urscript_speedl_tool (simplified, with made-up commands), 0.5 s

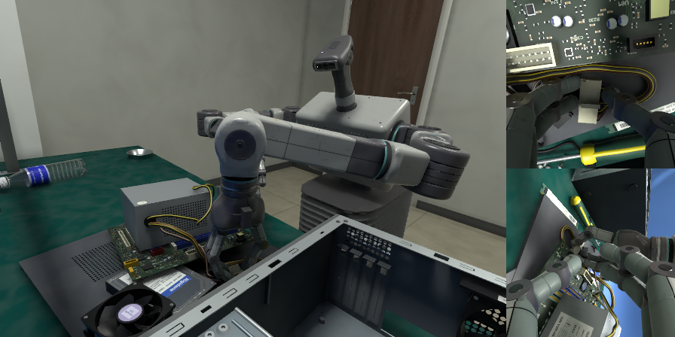R 19 231 581, 11 41 -91, -3 -91 -41, 18, tips 0 -18 146, 12 17 146, -12 17 147. L -15 330 436, 0 100 1, 91 0 40, 21, tips 0 20 146, 12 -17 147, -12 -20 147. Camera 355, 2 31 95, 100 -5 0

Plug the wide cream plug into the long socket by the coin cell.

right: speedl(in_tool([0.000, 0.000, 0.000, 0.00, 0.00, 0.00]), a=5)
right: rq_move(219)
right: set_thumb([0.000, 0.000, 0.000])
right: set_index([0.000, 0.000, 0.000])
right: set_middle([0.000, 0.000, 0.000])
left: speedl(in_tool([0.000, 0.000, 0.000, 0.00, 0.00, 0.00]), a=5)
left: rq_move(229)
left: set_thumb([0.000, -0.007, -0.002])
left: set_index([0.000, -0.003, -0.001])
left: set_middle([0.000, 0.008, 0.000])
